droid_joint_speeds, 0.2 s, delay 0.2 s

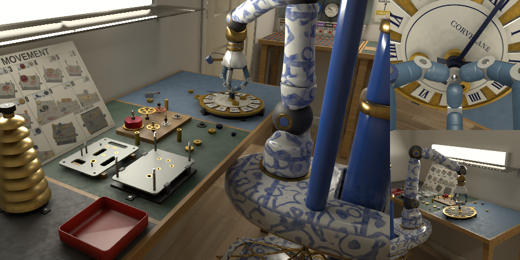R joints 11 -1 -25 117 0 63 49, 331 -204 854, 0 0 -100, 8 -100 0, 14, tips 0 -15 132, 12 7 132, -14 7 132. Torso joints 320. Base. Camera -139 982 1269, 42 -81 -41, -88 -47 2

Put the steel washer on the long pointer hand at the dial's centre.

[0.00, 0.02, 0.00, 0.03, 0.01, -0.05, -0.01, 1.00, 0.000, 0.000, 0.000, 0.000, 0.000, 0.000, 0.000, 0.000, 0.000, 0.000, 0.000, 0.000, 0.00]
